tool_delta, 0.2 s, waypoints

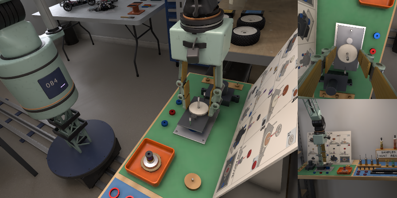R 90 401 423, 0 100 0, -86 0 52, 66. Camera 475, -10 65 76, 99 15 0

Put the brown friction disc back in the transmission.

R500500496500500501500
